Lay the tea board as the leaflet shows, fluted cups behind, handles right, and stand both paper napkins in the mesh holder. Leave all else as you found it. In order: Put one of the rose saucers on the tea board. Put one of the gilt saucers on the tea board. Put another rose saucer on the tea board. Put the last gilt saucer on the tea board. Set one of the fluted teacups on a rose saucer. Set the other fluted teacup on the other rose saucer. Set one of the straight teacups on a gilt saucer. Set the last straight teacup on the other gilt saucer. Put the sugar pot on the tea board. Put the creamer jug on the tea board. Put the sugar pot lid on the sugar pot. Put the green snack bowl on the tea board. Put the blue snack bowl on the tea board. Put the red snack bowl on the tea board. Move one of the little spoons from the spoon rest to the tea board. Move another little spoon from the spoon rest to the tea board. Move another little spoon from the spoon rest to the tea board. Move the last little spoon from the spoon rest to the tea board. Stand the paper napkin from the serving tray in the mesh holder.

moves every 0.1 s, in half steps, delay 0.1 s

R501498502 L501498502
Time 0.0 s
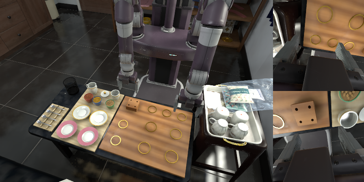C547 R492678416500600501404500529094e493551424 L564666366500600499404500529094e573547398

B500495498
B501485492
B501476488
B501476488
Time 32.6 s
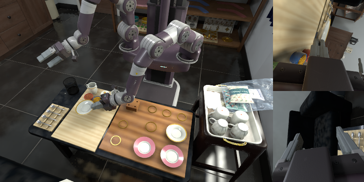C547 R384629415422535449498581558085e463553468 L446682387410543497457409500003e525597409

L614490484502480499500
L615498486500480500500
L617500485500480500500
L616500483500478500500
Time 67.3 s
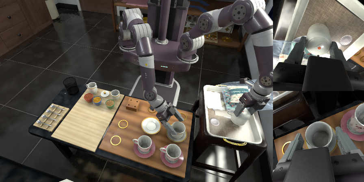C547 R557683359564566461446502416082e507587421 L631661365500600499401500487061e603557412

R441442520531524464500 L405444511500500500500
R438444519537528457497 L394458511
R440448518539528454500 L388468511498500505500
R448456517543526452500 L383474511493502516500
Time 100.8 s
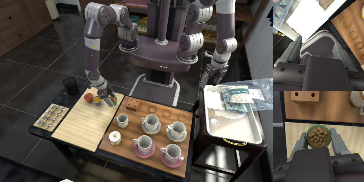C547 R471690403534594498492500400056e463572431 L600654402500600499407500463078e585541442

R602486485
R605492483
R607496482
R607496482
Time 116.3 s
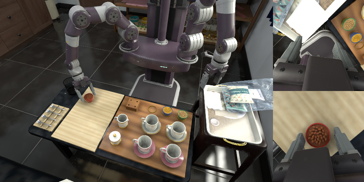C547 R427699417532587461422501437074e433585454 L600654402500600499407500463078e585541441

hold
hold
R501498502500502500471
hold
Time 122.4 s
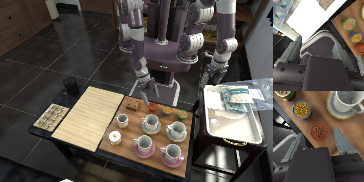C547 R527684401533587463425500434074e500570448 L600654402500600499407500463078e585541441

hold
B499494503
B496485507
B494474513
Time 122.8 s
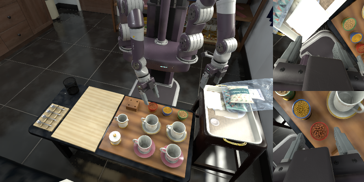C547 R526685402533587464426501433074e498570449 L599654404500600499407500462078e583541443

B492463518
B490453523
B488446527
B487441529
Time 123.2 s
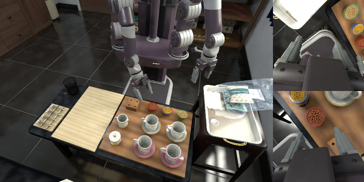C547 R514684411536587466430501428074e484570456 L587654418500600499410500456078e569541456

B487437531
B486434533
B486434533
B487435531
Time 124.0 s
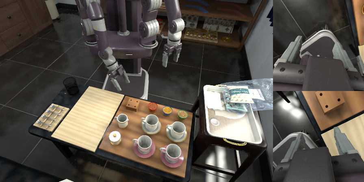C547 R482684431541587472443501418074e447570470 L553653450501600499419500442078e531541483

B493470514
B496481509
B498491505
hold
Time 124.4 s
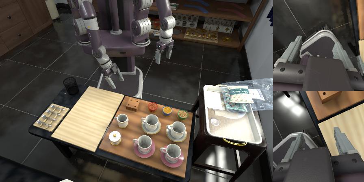C547 R474684435543587474447501415074e435570473 L544653456501600499421500439078e519541490

hold
hold
hold
R480498493501510502497
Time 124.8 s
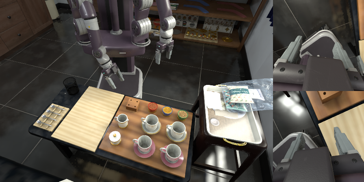C547 R475684435542587474447501415074e435570473 L544654456500600499421500439078e519541490

R457500485502522504490
R432500476505538507500
R413500466507554508493
R403500464512566508500
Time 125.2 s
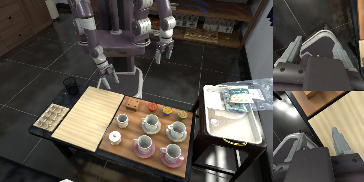C547 R461684430531589467426501432057e431569474 L544654456500600499421500439078e519541490

R405502467515570509495
R408500470516574508500
R413500473519574505494
R417498476522576500500
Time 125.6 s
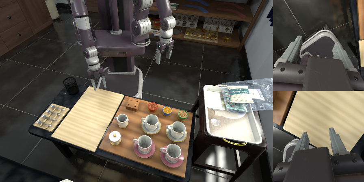C547 R443685424510594468402503478046e426569473 L544654456500600499421500439078e519541490

R419498477523576497495
R421498476524576495500e474502467
R424500477525574492495
R426498478523574488500
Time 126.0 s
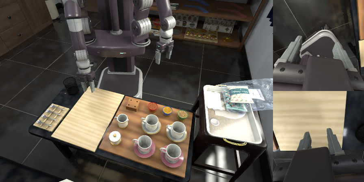C547 R428685420501598481404506527036e423568466 L544654456500600499421500439078e519541490

R429498479522572485494
R431500478520570479500
R433500478518570475495
R435498477517568472500
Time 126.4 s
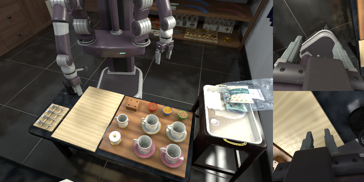C547 R412685415511599496437510577025e410572458 L544654456500600499421500439078e519541490

R434498475513568469494
R433502473508566467500
R431508470505564465496
R433518469501560465500
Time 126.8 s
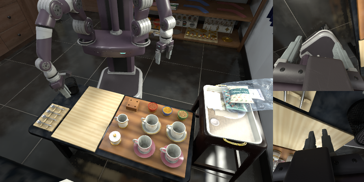C547 R400686410530595494478513597015e398576455 L544654456500600499421500439078e519541490

R433526469497556467500
R436532470494550470500
R445536475495540476500
R460532482494526485500
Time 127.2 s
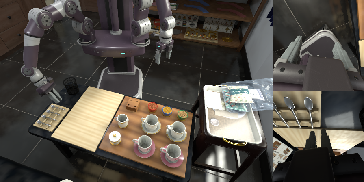C547 R386692403547585478520514597015e383587454 L544654456500600499421500439078e519541490

R474526489494516491500
R490512496
R497502499
R502498499500500500500
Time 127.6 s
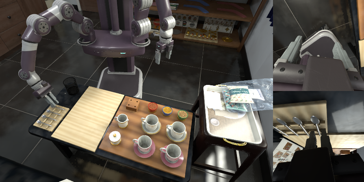C547 R381696401550582471531515594015e377594453 L544654456501600499421500439078e519541490

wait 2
R501498502
hold
R502498504
hold
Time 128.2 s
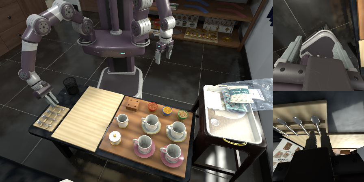C547 R381696401550582471531514594015e377595453 L544654456501600499421500439078e519541490

hold
hold
R507506497498500501500
R512514493496500502500
R514516492
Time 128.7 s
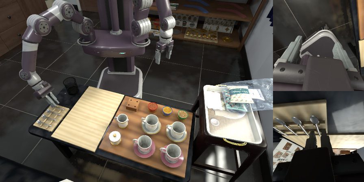C547 R383698401549582470531516594015e377596453 L544654456501600499421500439078e519541490

R510514494
R509512496
R509510496
R506506498
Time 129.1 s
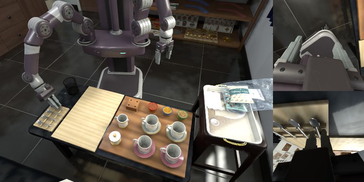C547 R385701399549582470531516594015e378598452 L544654456501600499421500439078e519541490

R502502499500500500485
hold
hold
hold
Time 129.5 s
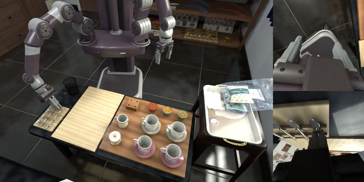C547 R385701399549582470531516594004e378598451 L544654456501600499421500439078e519541490

R501494502
R501476502
R505452502498500501500
R514428503495492509500
R528414504492484518500
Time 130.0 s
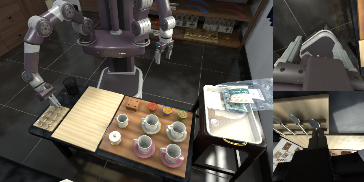C547 R385697399549582469531517594004e379594452 L544654456501600499421500439078e519541490

R549414504489476526500
R571426504486468529500
R590450504482460535500
R601474504478456541500
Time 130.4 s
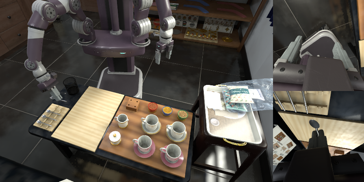C547 R395680400539587469512528595004e392577458 L544654456501600499421500439078e519541490

R607488504474456543500
R607494504473456539500
R607496504473454539500
R608496501473454539500
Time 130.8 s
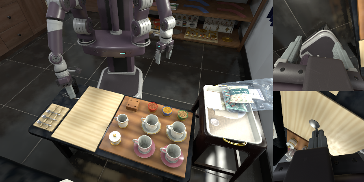C547 R420677400520590462466543584004e414571466 L544654456501600499421500439078e519541490

R610496500472454537500
R612494500470452538500
R611494502469452536500
R615494501469452536500
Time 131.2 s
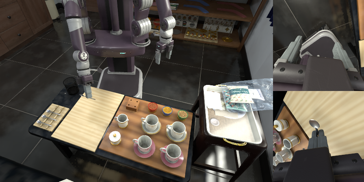C547 R443677400508585448428541556004e428571469 L544654456501600499421500439078e519541490

R614494499470454534500
R614494499470456532500
R615494501469458530500
R616494503471458529500
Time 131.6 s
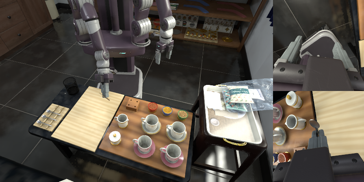C547 R464676400507576435408529525004e439573468 L544654456501600499421500439078e519541490

R617500502470460527500
R612508500471464525500
R602520502476470521500
R587528501482476514500
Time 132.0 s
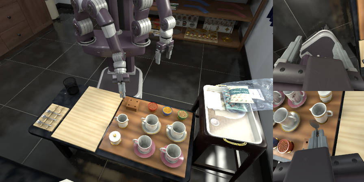C547 R491677399512561422401508490004e458583468 L544654456501600499421500439078e519541490

R561530501486484508500
R537526500491490506500
R515514500
hold
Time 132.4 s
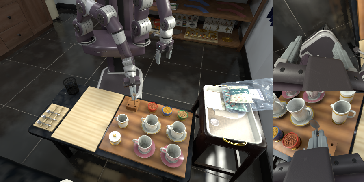C547 R502683400517556419402500480004e464591468 L544654456500600499421500439078e519541490

R498500501
hold
hold
hold
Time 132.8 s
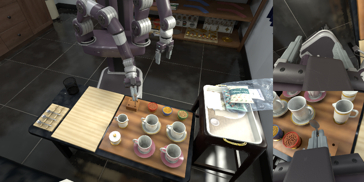C547 R502683400517556419402500480004e464591468 L544654456500600499421500439078e519541490

R497498499
hold
R497498499
hold
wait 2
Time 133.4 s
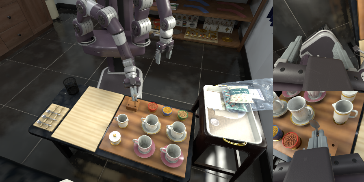C547 R502683399517556419402500480004e464591467 L544654456500600499421500439078e519541490

R498502501
R499506503499498498500
R499508503
R497508503
R496510502
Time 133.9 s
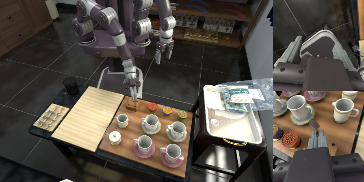C547 R502684400518556419402500479004e464592467 L544654456500600499421500439078e519541490

R498510501
R498510501
hold
hold
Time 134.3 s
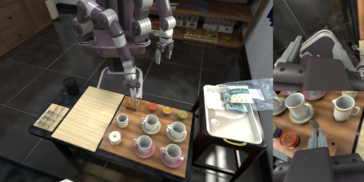C547 R502687400518556419402500479004e465594467 L544654456500600499421500439078e519541490

hold
R500510500
R500520500
R499524503
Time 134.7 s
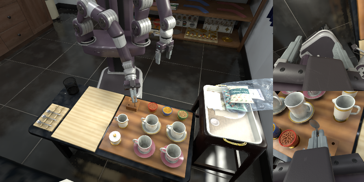C547 R502688400518556419402500479004e465595467 L544654456500600499421500439078e519541490

R499522503
hold
R498502501500500500515
R498498501502500499510
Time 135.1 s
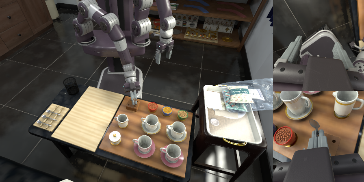C547 R502692400518556419402501479004e466599466 L544654456500600499421500439078e519541490

hold
hold
R498496505
R494488517
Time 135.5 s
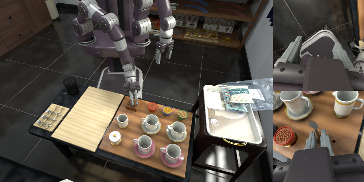C547 R502692400518556419402501479014e466598466 L544654456500600499421500439078e519541490

R482478529
R450482520509508494500
R417492503518518491500
R397500492525526488500
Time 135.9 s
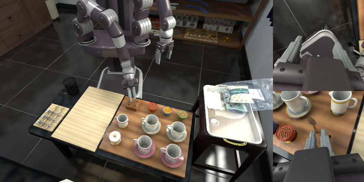C547 R497689404517558420402503481014e463593468 L544654456500600499421500439078e519541490

R391504488530532483500
R389504487533536480500
R387504488534540478500
R388504489537544474500
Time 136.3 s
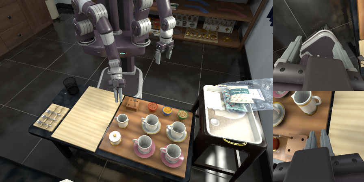C547 R475690402509572431401517504014e451585464 L544654456500600499421500439078e519541490

R388504489538548472500
R390502491537552468500
R390504491536554466500
R392502490535554464500
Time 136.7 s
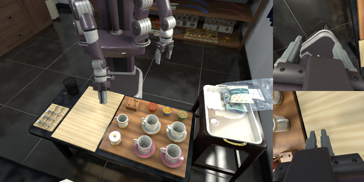C547 R452691400506586449414531542014e435580459 L544654456500600499421500439078e519541490

R394502489532554463500
R395500491530554462500e422496467 Le500498500
R394500489530554462500e420500463
R398500488525552462500e418508469
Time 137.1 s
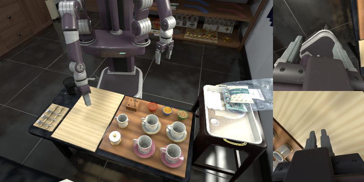C547 R430691398515593467448536578014e418579455 L544654456500600499421500439078e519541490

R400498487522550463500e417512471 Le503498497
R399498485518548465500e416520478
R399500485517544467500
R399504485515540468500
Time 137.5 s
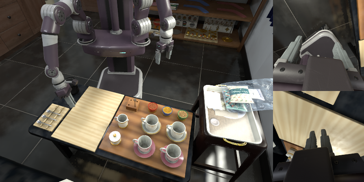C547 R409691395531592475491529595014e400582449 L544654456500600499421500439078e519540489

R401510484514536471500
R410518487510530477500
R422520489506524483500
R445518492502514488500
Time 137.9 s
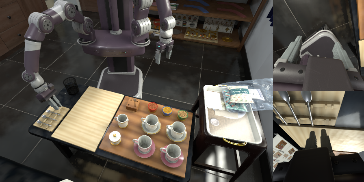C547 R386694392545585474524517596014e380594447 L544654456500600499421500439078e519540490

R464514495501508493500
R481506497
R496500500500502500500
hold
